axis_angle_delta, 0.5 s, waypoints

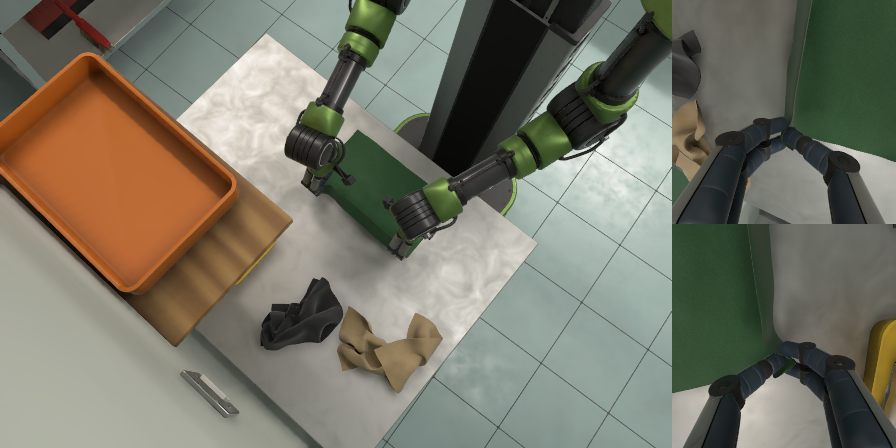R 401 -138 861, 24 0 -97, 97 -1 24, 0, tips 0 -7 144, 12 6 145, -12 5 145. L 397 103 869, 32 0 -95, -95 0 -32, 0, tips 0 8 145, 12 -5 146, -12 -3 146. Base. Camera 729 210 2141, -21 -19 -96, -66 75 0

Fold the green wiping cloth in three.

right position: -2.1 0.0 0.2; rotation: -0.01 -1.00 0.03 16.6; thumb: 0.0 2.3 -1.4; index: 0.0 -1.7 -0.9; middle: 0.0 -1.7 -0.9
left position: -2.8 0.2 -0.5; rotation: 0.00 -1.00 0.01 14.5; gripper: 0.0; thumb: 0.0 -2.4 -1.4; index: 0.0 1.9 -1.0; middle: 0.0 1.8 -1.0
base: 0.0 0.0 0.0
